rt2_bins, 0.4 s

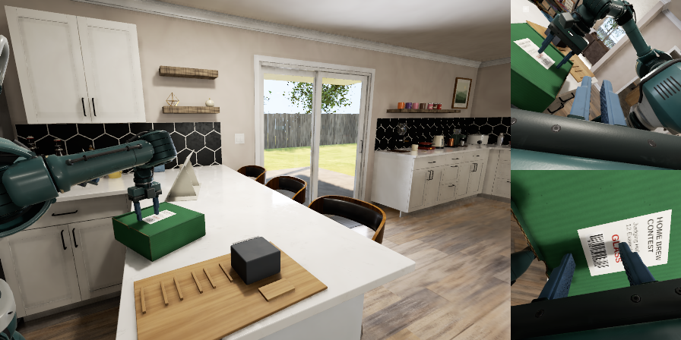R 458 8 113, 3 1 -100, 100 -2 3, 60. L 378 263 240, 0 -100 0, -86 0 52, 14. Base. Camera -3 -851 466, 79 58 -20, 59 -81 -1

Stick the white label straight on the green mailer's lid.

0 130 128 122 124 145 128 117 128 128 128 128 128 128 223 128 128 128
